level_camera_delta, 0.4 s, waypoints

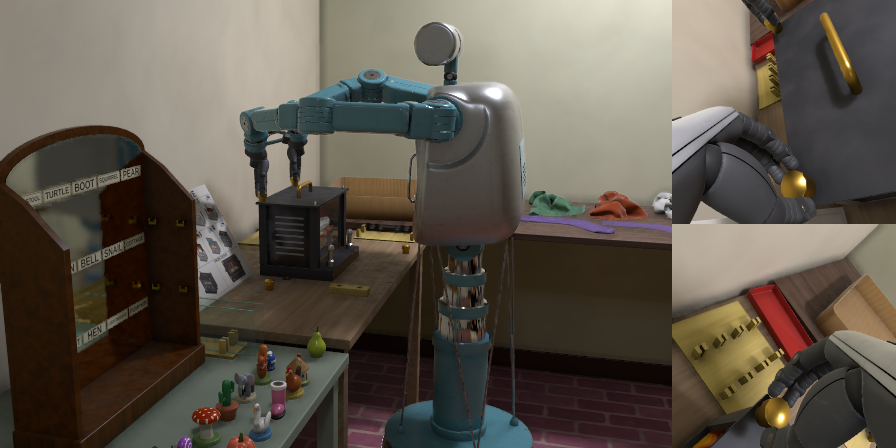R -133 396 2453, -1 98 -21, 4 21 98, 26, tips 10 25 124, 25 66 125, 6 65 124. L -215 395 2182, 2 98 -21, 13 -21 -97, 27, tips 18 -25 125, 24 -68 125, 6 -67 125. Base. Camera 644, 0 22 98, 100 0 0

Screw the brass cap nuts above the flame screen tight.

R498500500500489500509t504497500i499506500m500507501 L498500500500488500507t497503500i500497500m500496500 B500500500
